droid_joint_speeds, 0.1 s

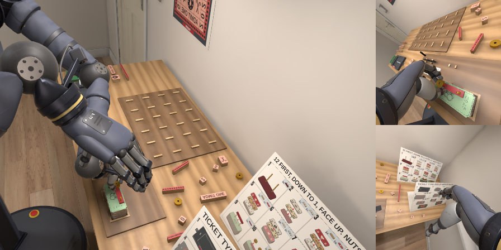R joints 72 44 -49 108 54 -98 47, 572 -214 466, 0 0 -100, 100 0 0, 96, tips 15 -12 123, 21 106 124, 4 106 125, -13 107 122, -28 104 102. L joints 53 3 -94 70 42 -109 159, 453 43 76, 0 0 -100, -9 -100 0, 17, tips 15 -31 124, 24 -63 125, 6 -63 124, -10 -40 64, -21 -39 58. Torso joints 849. Base. Camera 730 -554 882, -8 77 -64, 98 18 10

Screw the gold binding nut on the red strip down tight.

[0.00, -0.01, 0.00, -0.01, 0.00, 0.00, 0.00, 0.00, 0.000, 0.000, 0.000, 0.000, 0.000, 0.000, 0.000, 0.000, 0.000, 0.000, 0.000, 0.000, 0.000, 0.000, 0.000, 0.03, 0.06, -0.11, 0.13, -0.08, 0.07, -0.18, 0.98, 0.000, 0.000, 0.000, -0.001, 0.012, -0.006, 0.000, 0.000, 0.000, 0.000, -0.004, -0.017, 0.004, -0.005, -0.019, 0.000, 0.000, 0.000, 0.00]
